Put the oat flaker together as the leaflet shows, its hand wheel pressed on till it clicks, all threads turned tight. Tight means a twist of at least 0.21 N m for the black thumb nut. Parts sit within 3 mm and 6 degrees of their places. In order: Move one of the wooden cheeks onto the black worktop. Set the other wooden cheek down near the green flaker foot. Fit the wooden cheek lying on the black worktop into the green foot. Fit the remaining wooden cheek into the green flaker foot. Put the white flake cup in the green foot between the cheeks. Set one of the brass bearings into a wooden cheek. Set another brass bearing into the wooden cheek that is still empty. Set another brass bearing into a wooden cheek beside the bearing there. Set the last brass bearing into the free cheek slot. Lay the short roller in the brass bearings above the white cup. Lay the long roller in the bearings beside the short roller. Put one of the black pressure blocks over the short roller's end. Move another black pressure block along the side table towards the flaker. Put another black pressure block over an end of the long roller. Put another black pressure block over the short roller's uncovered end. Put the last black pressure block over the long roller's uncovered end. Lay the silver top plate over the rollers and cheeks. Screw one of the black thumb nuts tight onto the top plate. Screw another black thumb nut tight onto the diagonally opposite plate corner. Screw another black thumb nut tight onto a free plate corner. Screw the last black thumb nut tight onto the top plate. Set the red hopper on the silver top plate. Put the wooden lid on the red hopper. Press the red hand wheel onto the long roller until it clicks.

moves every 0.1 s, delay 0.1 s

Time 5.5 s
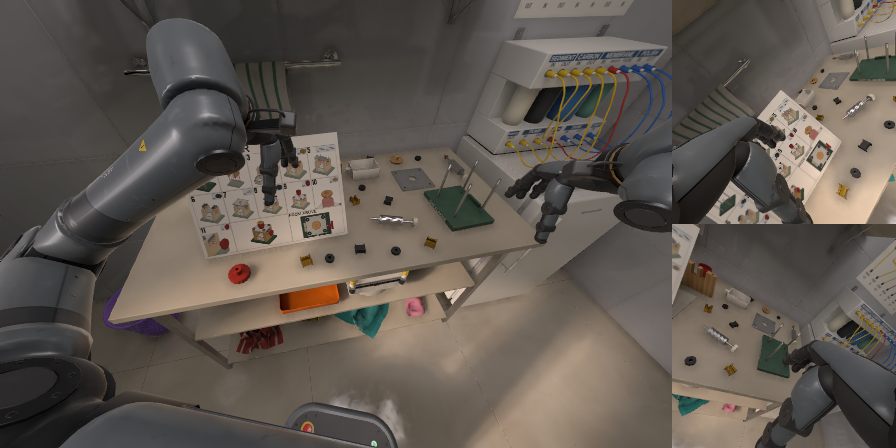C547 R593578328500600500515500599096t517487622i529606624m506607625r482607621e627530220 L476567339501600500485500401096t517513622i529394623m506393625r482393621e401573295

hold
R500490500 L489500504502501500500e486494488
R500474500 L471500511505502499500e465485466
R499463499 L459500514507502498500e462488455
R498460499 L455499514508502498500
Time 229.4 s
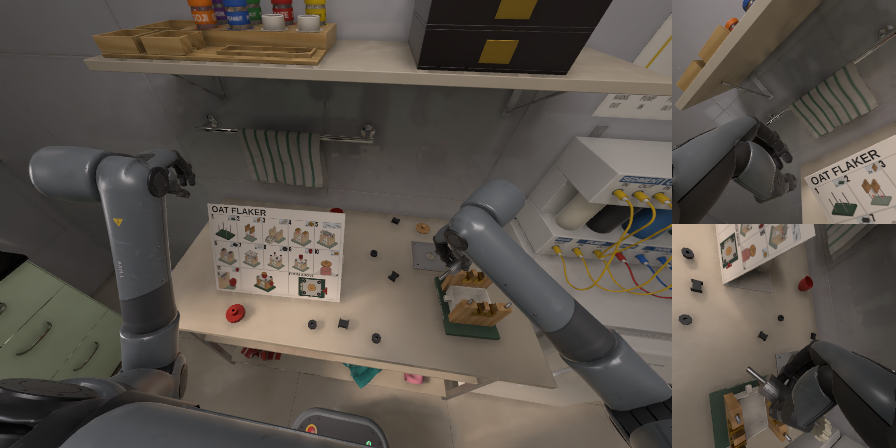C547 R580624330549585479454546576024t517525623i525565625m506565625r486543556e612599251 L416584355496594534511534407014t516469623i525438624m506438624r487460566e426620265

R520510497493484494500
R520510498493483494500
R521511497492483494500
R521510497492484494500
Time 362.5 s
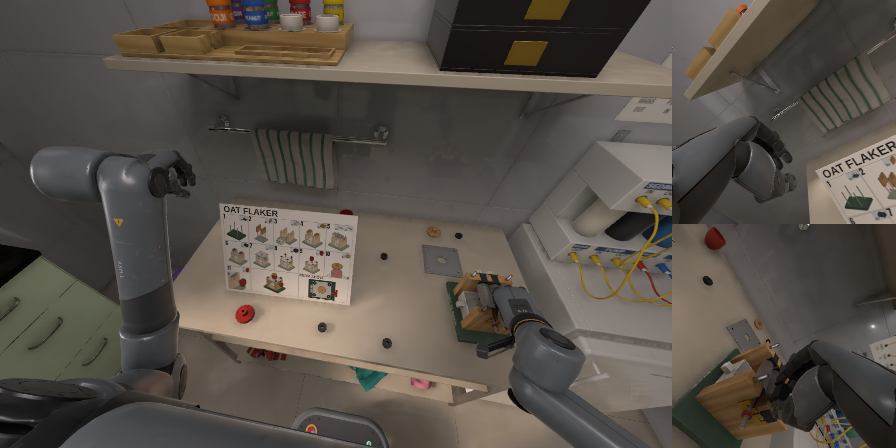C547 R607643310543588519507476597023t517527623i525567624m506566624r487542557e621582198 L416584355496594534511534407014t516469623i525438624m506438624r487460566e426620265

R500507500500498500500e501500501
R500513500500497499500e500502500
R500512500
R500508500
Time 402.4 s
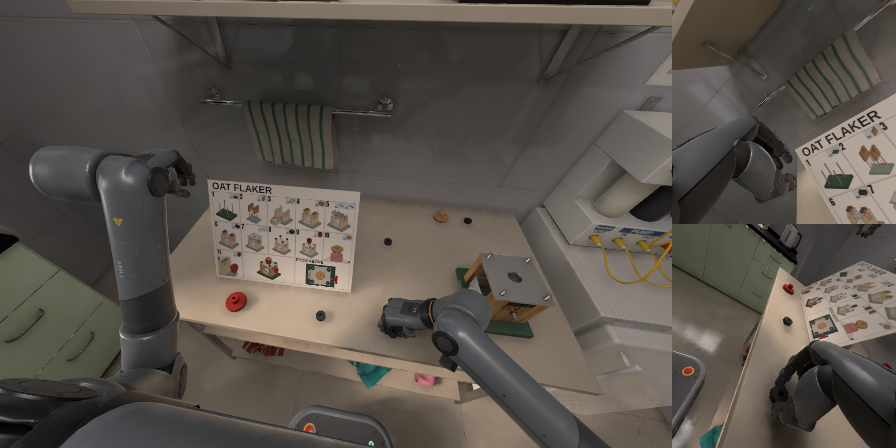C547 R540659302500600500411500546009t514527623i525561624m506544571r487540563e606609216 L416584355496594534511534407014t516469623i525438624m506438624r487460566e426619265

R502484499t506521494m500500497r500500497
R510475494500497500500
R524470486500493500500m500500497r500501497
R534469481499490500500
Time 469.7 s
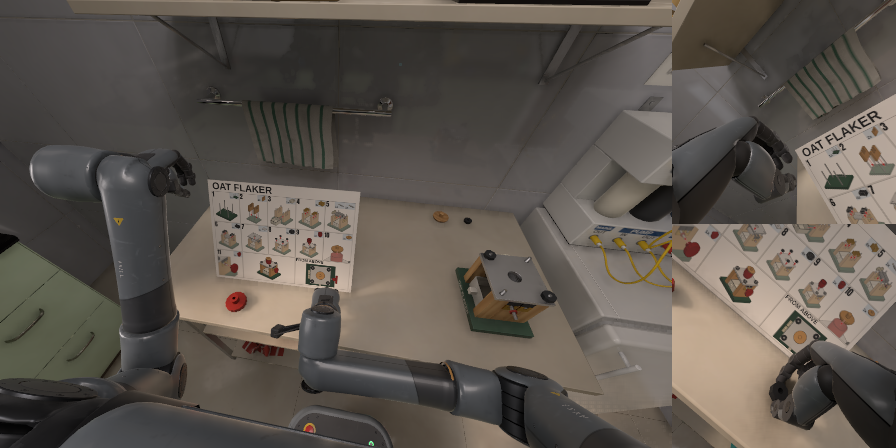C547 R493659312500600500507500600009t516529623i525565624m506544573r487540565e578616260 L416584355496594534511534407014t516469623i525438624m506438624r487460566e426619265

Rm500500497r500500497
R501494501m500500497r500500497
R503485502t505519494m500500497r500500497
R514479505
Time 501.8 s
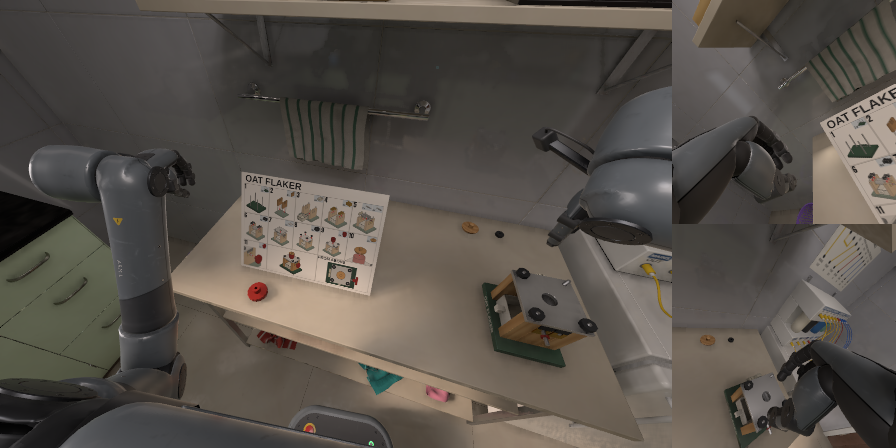C547 R599575312501600501594499535023t517519623i526573625m506544574r487540566e624521225 L416584355496594534511534407014t516469623i525438624m506438624r487460566e425619265

L499500499 B500500574
B500500577
B500500579
R499500500 B500500577
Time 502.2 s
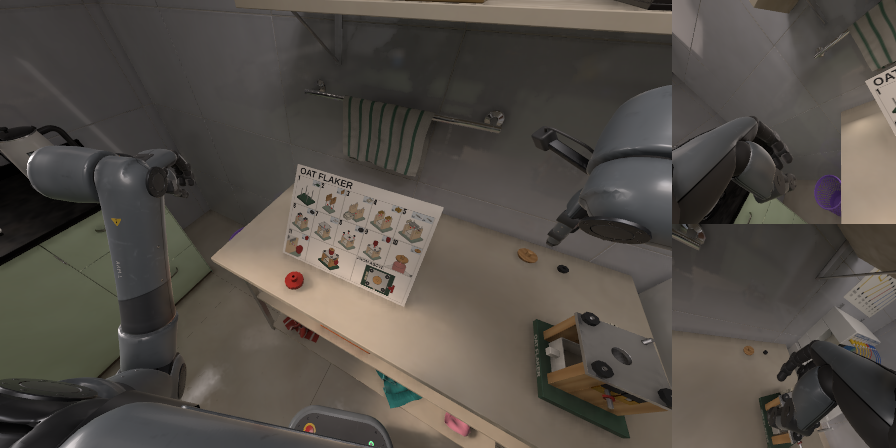C547 R599575312501600501594499535023t517519623i526573625m506544574r487540566e624521225 L416584355496594534511534407014t516469623i525438624m506438624r487460566e425619265

B500500573
B500500566
B500500558
R501500499 B500500548
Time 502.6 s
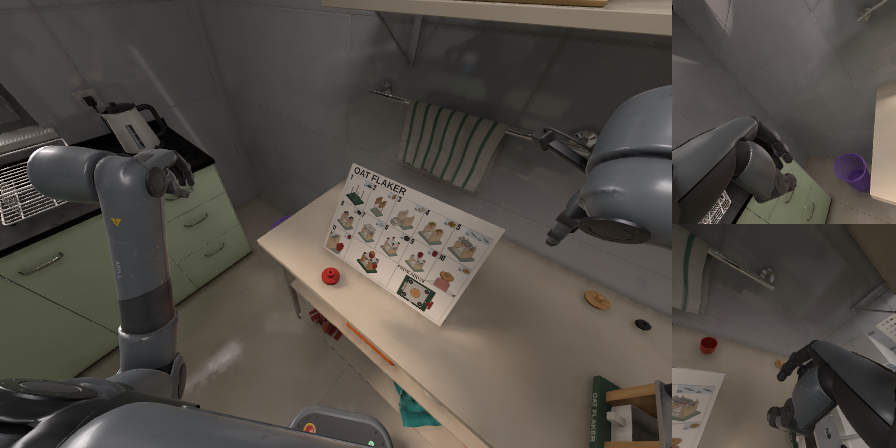C547 R599575312501600501594499535023t517519623i526573625m506544574r487540566e624521225 L416584355496594534511534407014t516469623i525438624m506438624r487460566e426619264

L501500500 B500500537
R501500499 B500500524
L502500500 B500500511
R502500499 L503499501
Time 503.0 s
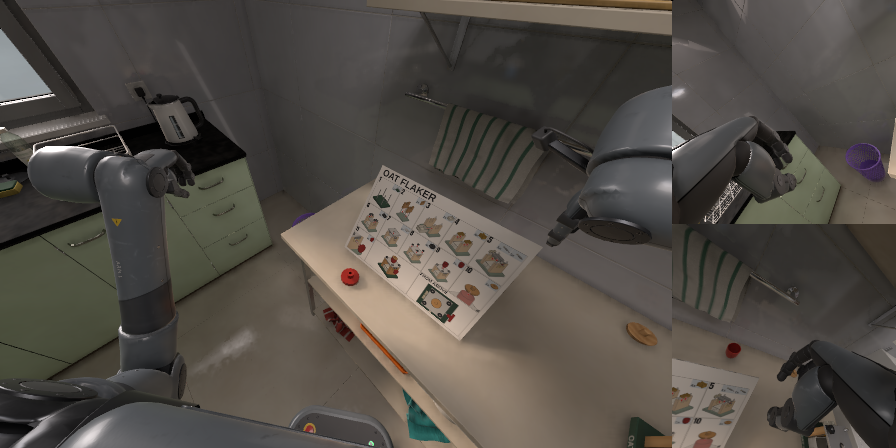C547 R599575312501600501594499535023t517519623i526573625m506544574r487540566e624521225 L416584355496594534511534407014t516469623i525438624m506438624r487460566e426619264

hold
hold
hold
hold
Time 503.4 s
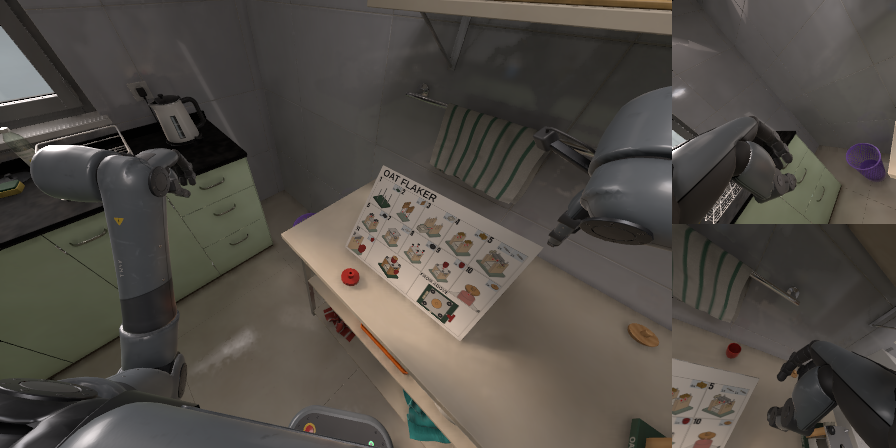C547 R600575312501600501594499535023t517519623i526573625m506544574r487540566e624521225 L416584355496594534511534407014t516469623i525438624m506438624r487460566e425619265

hold
hold
R510506496t500496500i500504500
R521512493
R533520488500501500500
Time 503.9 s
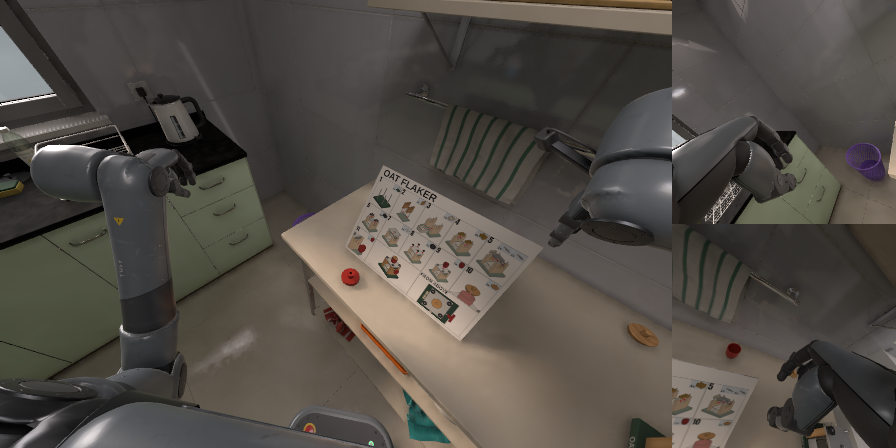C547 R603576311501600501594499535025t517517623i526575625m506544574r487540566e627527222 L416584355496594534511534407014t516469623i525438624m506438624r487460566e426619265

R542525485
R545528484500501500500i500501500
R545528484500502500500e501544469
R544527484e496534469
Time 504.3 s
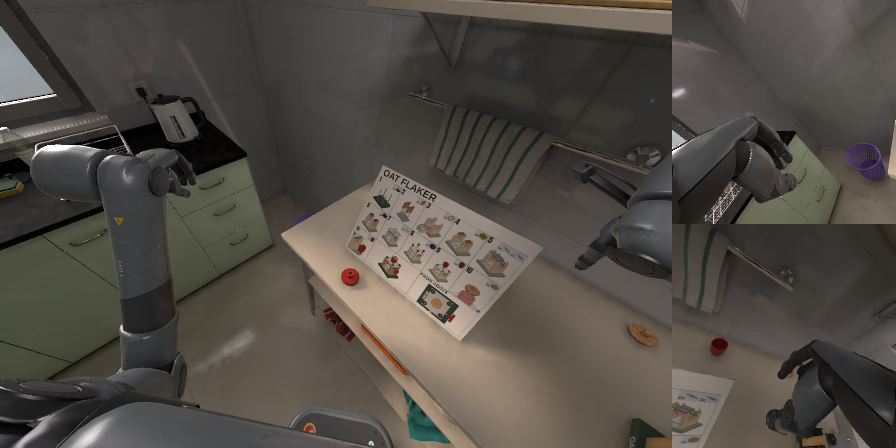C547 R620587305500600501594499534028t517515623i526577625m506544574r487540566e630550210 L416584355496594534511534407014t516469623i525438624m506438624r487460566e425619265

R544526484e493528471
R545527484500501499500e492521475
R546528484
R545527484500501500500
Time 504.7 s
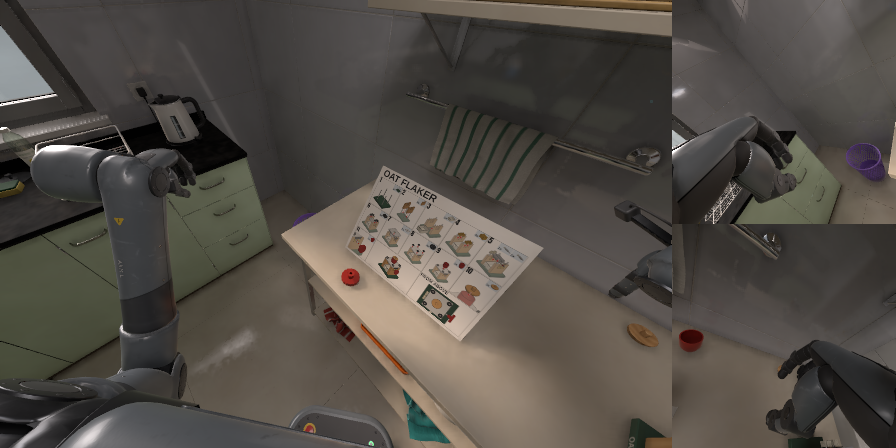C547 R640599299501600501595499532029t517515623i526577625m506544574r487540566e627560198 L416584355496594534511534407014t516469623i525438624m506438624r487460566e426619265

R545526484500502500500
R544527484e494507489
R544527484500501500500e495504490
R545527484500501500500e497504495
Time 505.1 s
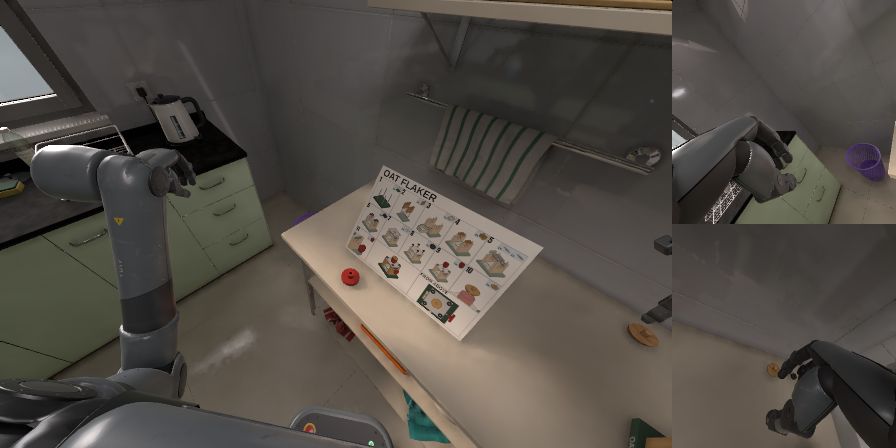C547 R659610292500600500595500530029t517515623i526577625m506544574r487540566e624564192 L416584355496594534511534407014t516469623i525438624m506438624r487460566e426619265

R545527485
R545526485500501499500
R545526485500502499500
R545526485e502503506
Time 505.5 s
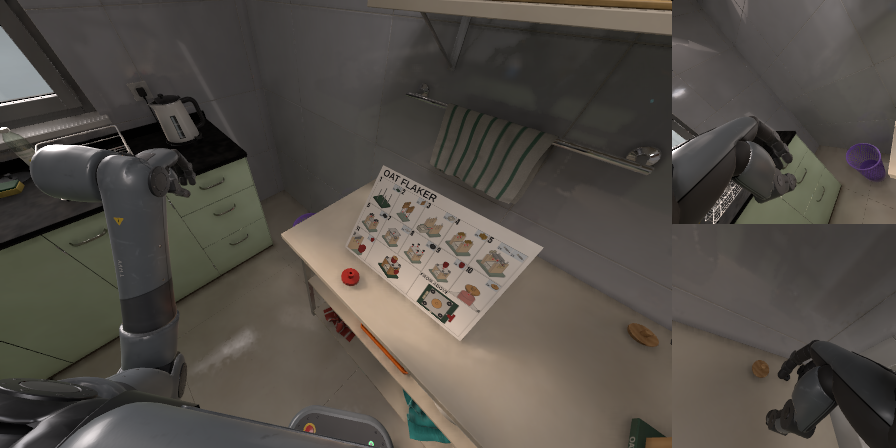C547 R679622285500600500596500529029t517515623i526577625m506544574r487540566e624567193 L416584355496594534511534407014t516469623i525438624m506438624r487460566e426619265

R544526485501501500500e504504510
R545526485501501500500e504505512
R545526486
R545526486500501499500
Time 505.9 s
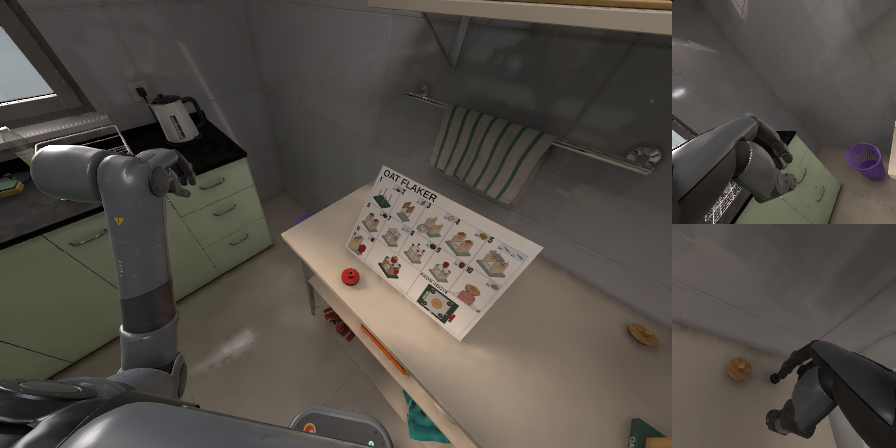C547 R698634279499600500596501527029t517515623i526577625m506544574r487540566e626569198 L416584355496594534511534407014t516469623i525438624m506438624r487460566e426619265

R544525486500502499500
R536520489
R525513493
R513506497
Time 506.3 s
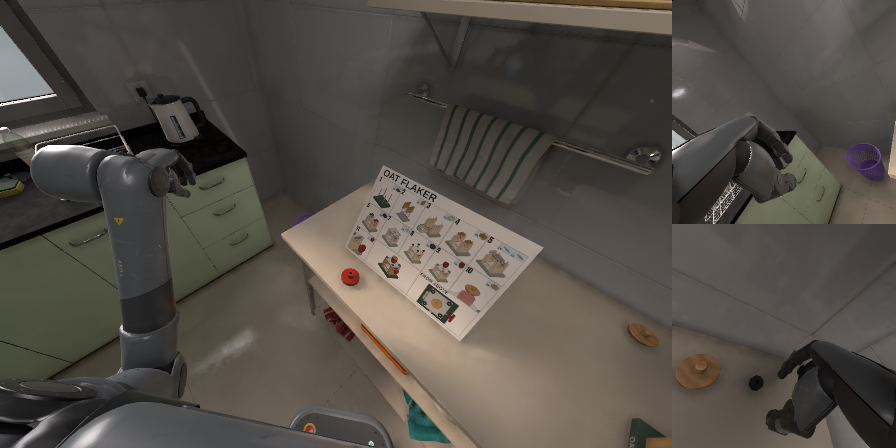C547 R715644273500600500597501526029t517515623i526577625m506544574r487540566e627574207 L416584355496594534511534407014t516469623i525438624m506438624r487460566e425619265

R504501499
hold
hold
hold
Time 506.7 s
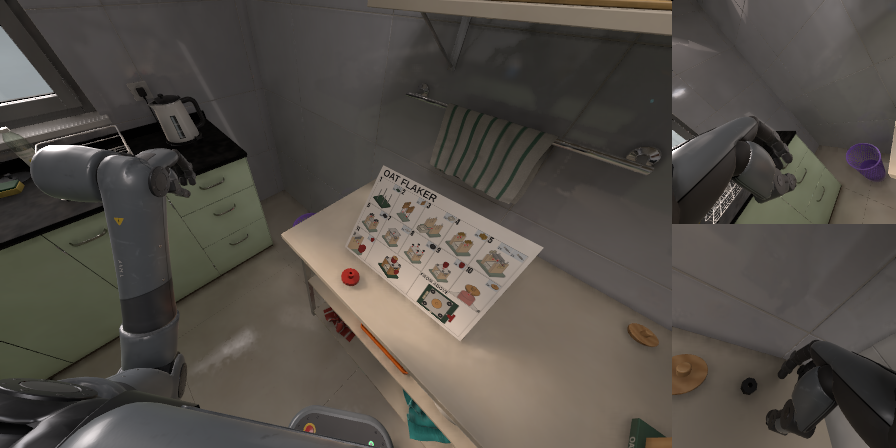C547 R718645272500600500597500526029t517515623i526577625m506544574r487540566e627575208 L416584355496594534511534407014t516469623i525438624m506438624r487460566e426619265

hold
R501507513500495500500t500505500i499495500
R502514524500490500500
R502519524500490500500t500505500i500495500
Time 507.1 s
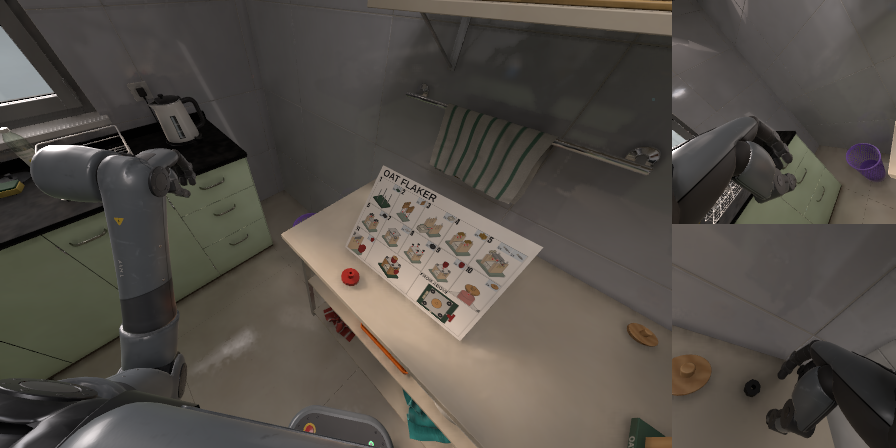C547 R718648278500600500594500533024t517518623i526574625m506544574r487540566e627578213 L416584355496594534511534407014t516469623i525438624m506438624r487460566e426619265

R502522517500493500500t500504500i499495500
R501523509t500503500i500495500
R499521503500499500500t500503500i500495500
R499513499t500503500i500494500
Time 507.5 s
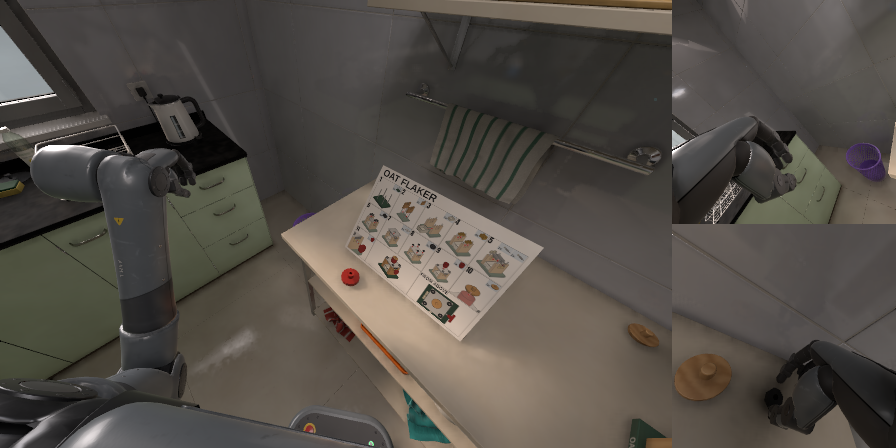C547 R718658282500600500592501539017t517522623i525568625m506544574r487540566e626584221 L416584355496594534511534407014t516469623i525438624m506438624r487460566e426619265

Rt500504500i500494500
Rt500504500i500494500
R500500500t500501500
Rt501506499i500492498r500500499
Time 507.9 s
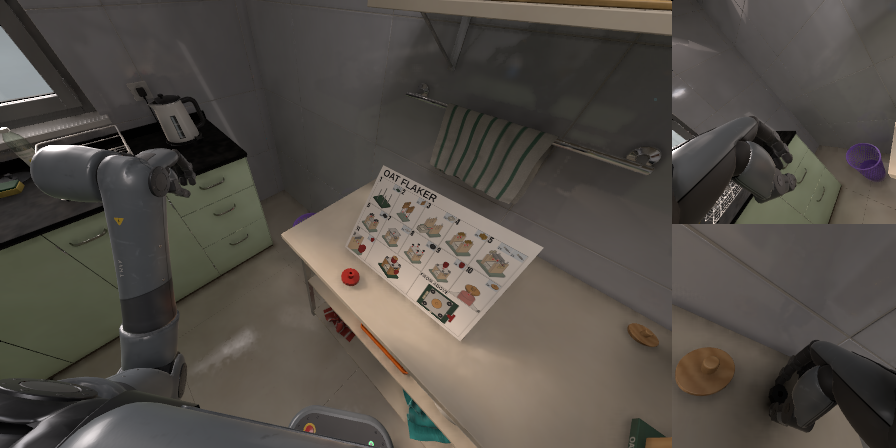C547 R718659282500600500592500539013t517524624i525563626m506544574r487540566e626584222 L416584355496594534511534407014t516469623i525438624m506438624r487460566e426619265

Rt502515496i499485494m500500497r500500497
R500498500t502521494i498480491
R499489498500499500500m500500497r500500497
R496479494t503522494i498480492m500500497r500500497
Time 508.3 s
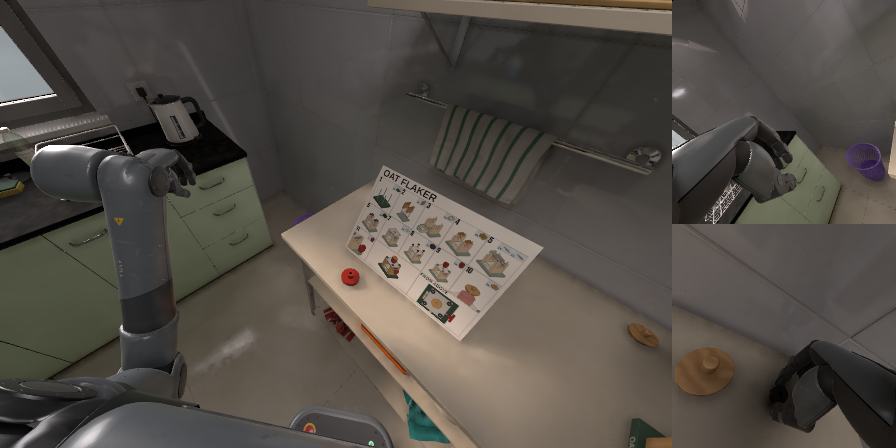C547 R718657282500600500592500539010t515526623i525561624m506544571r487540563e626583220 L416584355496594534511534407014t516469623i525438624m506438624r487460566e425619265

R487473483500496500500t505522494m500500497r500500497e504473460
R477472472500492500500m500500497r500500497
R471472466500490501500
R470472465501489501500t506521494m500500497r500501497
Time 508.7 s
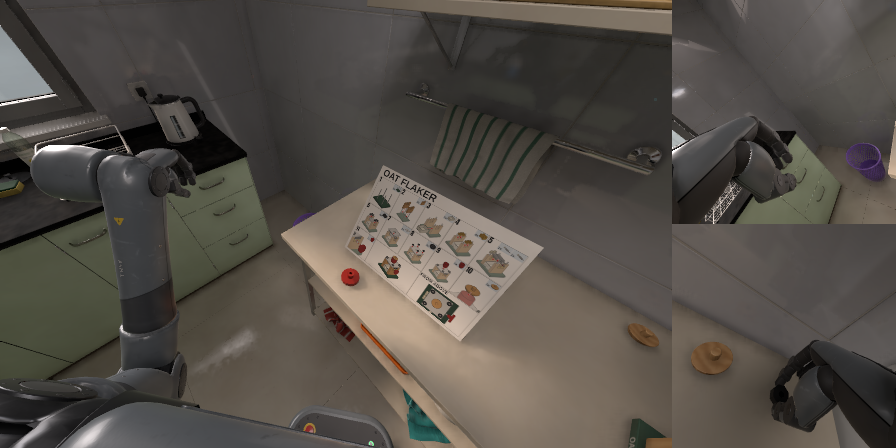C547 R710646271500600499588500548010t514526623i525561625m506544568r487540560e626569200 L416584355496594534511534407014t516469623i525438624m506438624r487460566e426619265

R469472467501489501500e483473450
R469472467500489501500e475494451
R471471466500489501500t506521494m500501498r500501499e469509454
R471470464500489501500e464517458
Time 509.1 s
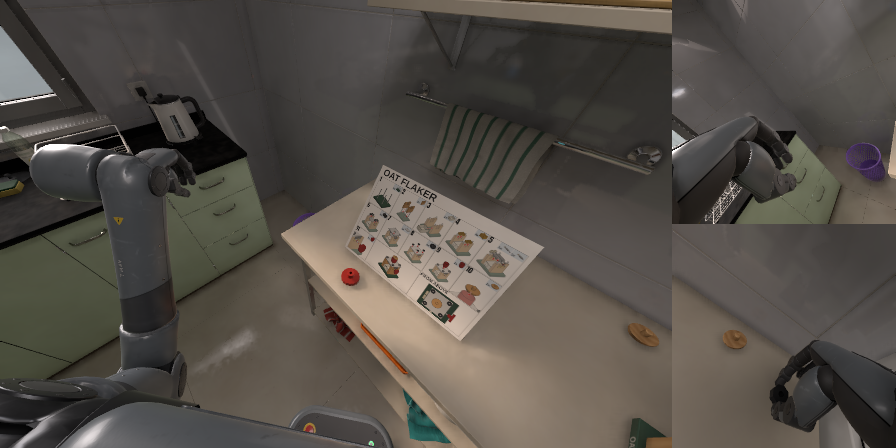C547 R697633257500600500579500561010t515526623i525561625m506544565r487541557e616565179 L416584355496594534511534407014t516469623i525438624m506438624r487460566e426619265

R471471463500490501500e463522465
R471471464500490501500e462524471
R471472464499489501500e462526477
R471472465499489501500e464527484
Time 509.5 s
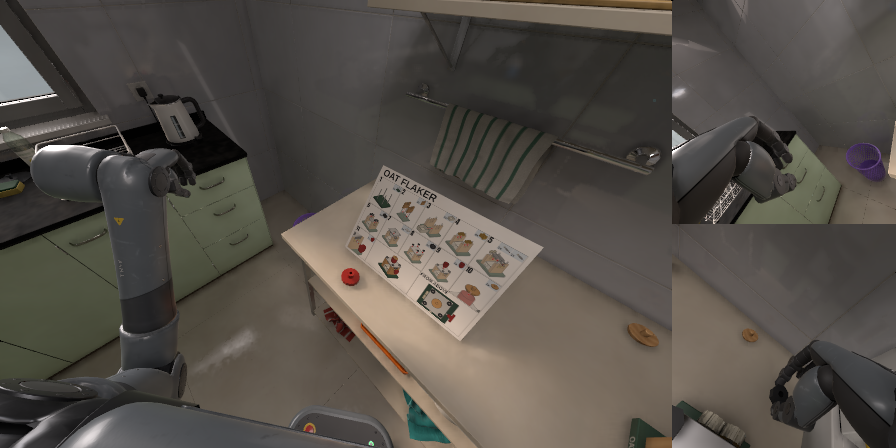C547 R685620242500600500569500573010t515526623i525561625m506545564r487542557e600575166 L416584355496594534511534407014t516469623i525438624m506438624r487460566e426619265

R472477467500490501500e467526490
R475484469500491501500e471525495
R484497480500494501500e481522501
R494508493e492517505
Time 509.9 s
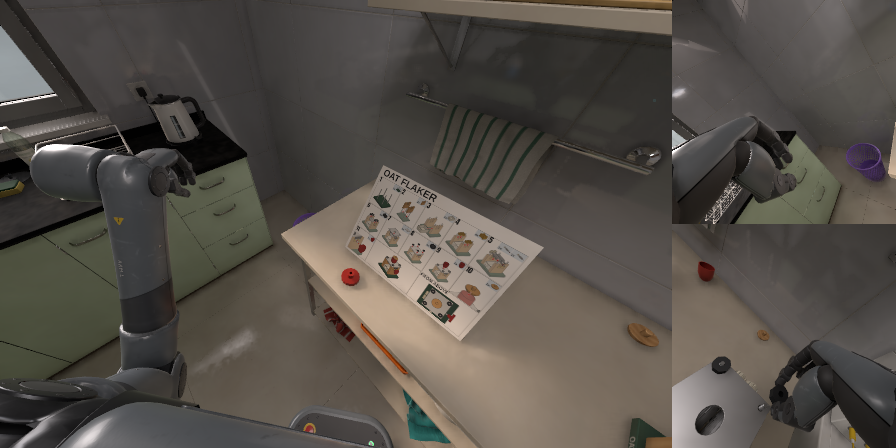C547 R675614230501600500559500581010t515526623i525561625m506545564r487542557e588585163 L416584355496594534511534407014t516469623i525438624m506438624r487460566e426619265

R500509500e498509505
R500505500
hold
R499500499t506521494m500500499r500501499
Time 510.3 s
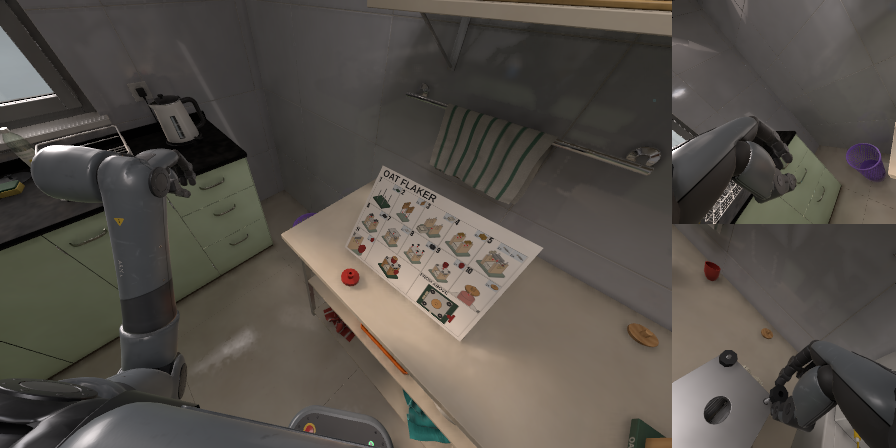C547 R675616229500600500559500581010t515526623i525561625m506545564r487542557e587588164 L416584355496594534511534407014t516469623i525438624m506438624r487460566e425619265

hold
hold
hold
hold
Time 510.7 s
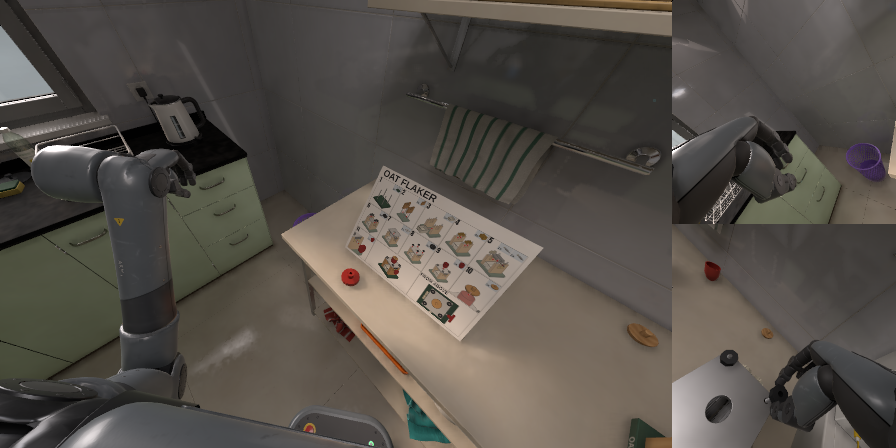C547 R675616229500600500559500581010t516526623i525561625m506545563r486543556e587587164 L416584355496594534511534407014t516469623i525438624m506438624r487460566e426619265

R501504501500502499500e499507503
R502508503501503499500e497513506
R501506503e498510505
hold
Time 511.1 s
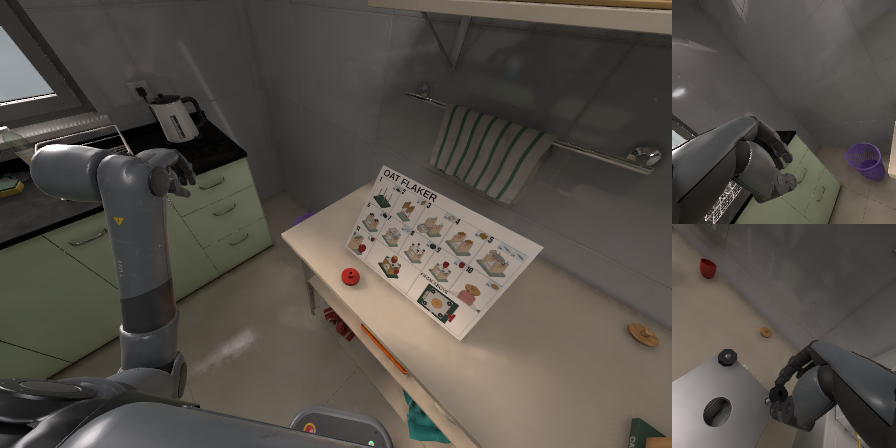C547 R675618230501600501561499579011t516526623i525561625m506545563r486543556e587591166 L416584355496594534511534407014t516469623i525438624m506438624r487460566e426619265

R500501500
hold
hold
R500501500
R500502500
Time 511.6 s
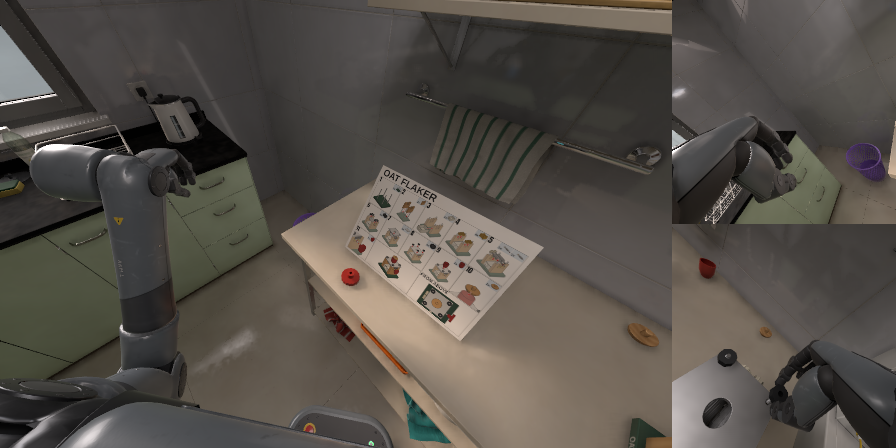C547 R675618230501600501561499579011t516526623i525561625m506545563r486543556e587591166 L416584355496594534511534407014t516469623i525438624m506438624r487460566e426619265

R500504500
R500505500
R500506500
R500506500
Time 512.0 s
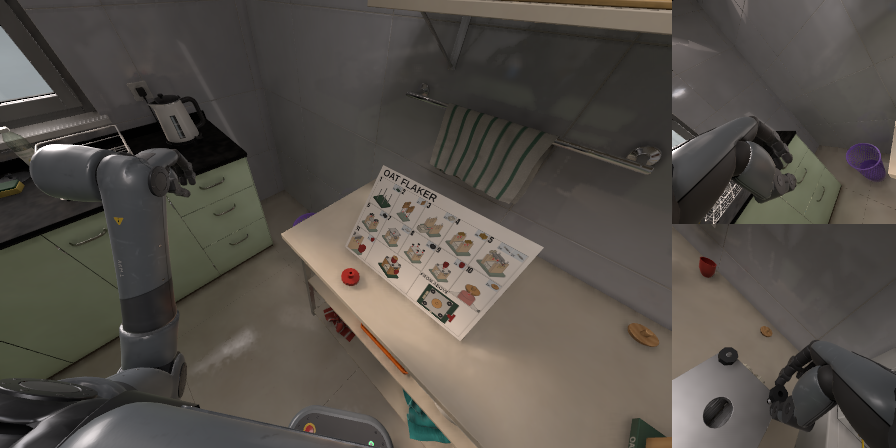C547 R675620230501600501561499579011t516526623i525561625m506545563r486543556e586591166 L416584355496594534511534407014t516469623i525438624m506438624r487460566e426619265

R500499500
hold
hold
hold
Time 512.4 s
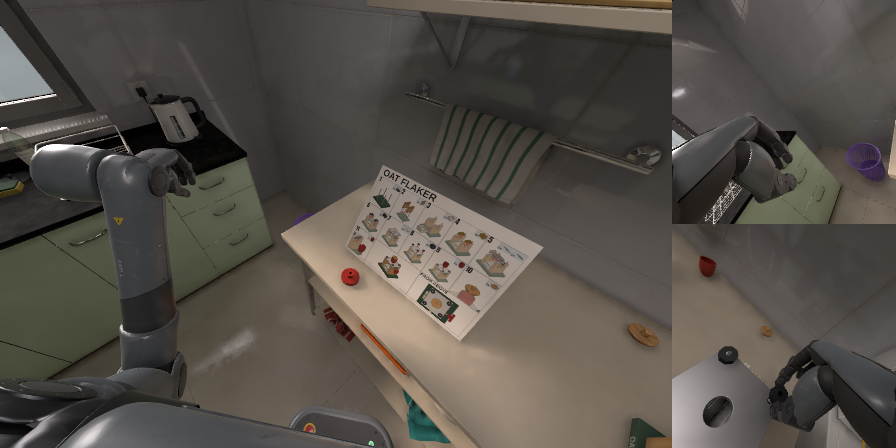C547 R675620230501600501561499579011t516526623i525561625m506545563r486543556e586591166 L416584355496594534511534407014t516469623i525438624m506438624r487460566e425619265

hold
hold
R498501500500501500500
R497501501
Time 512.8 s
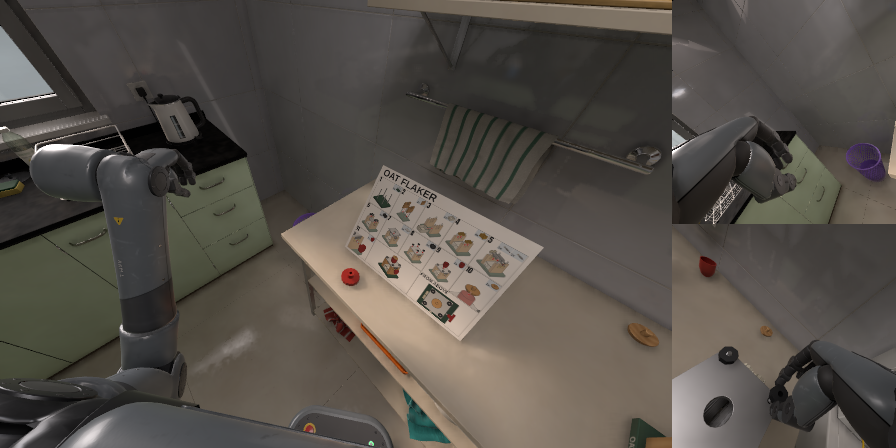C547 R675620230501600501561499579011t516526623i525561625m506545563r486543556e586591166 L416584355496594534511534407014t516469623i525438624m506438624r487460566e425619265

R498501500
R499500498
R500500498
R501500498
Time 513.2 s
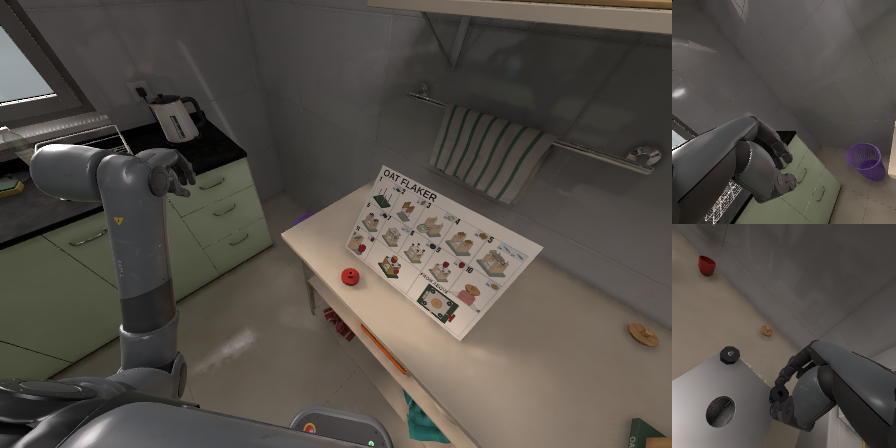C547 R675620230501600501562499579010t516526623i525562625m506545563r486543556e585592166 L416584355496594534511534407014t516469623i525438624m506438624r487460566e425619265

R502500498
R502500499
R502500500
R502500501
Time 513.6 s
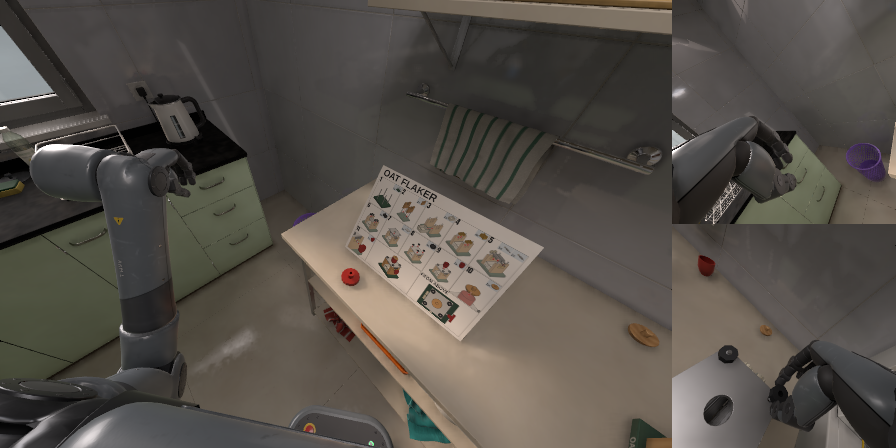C547 R676621230501600501562499579010t516526623i525562625m506545563r486543556e586591166 L416584355496594534511534407014t516469623i525438624m506438624r487460566e426619265

R501500503
R500500503
R499500503
R499500503
